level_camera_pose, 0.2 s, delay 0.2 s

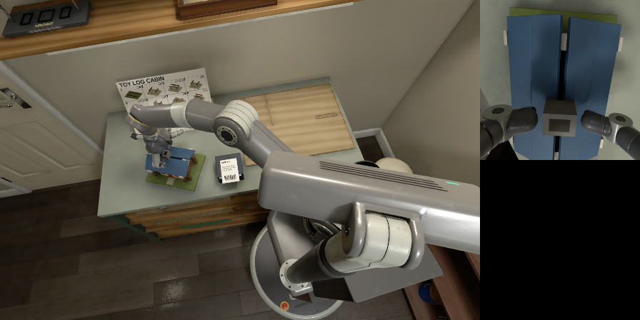R -398 989 532, -1 100 0, 21 0 98, 43, tips 0 -35 158, 30 123 158, 0 32 160, -30 123 159. Base. Camera 1137, -7 89 45, 100 7 0
R401747383499600500521500598043t500500500i500500500m500500500r500500500 B500500500

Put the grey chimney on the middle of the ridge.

R401737383499600500521500598043i500502499r500503497
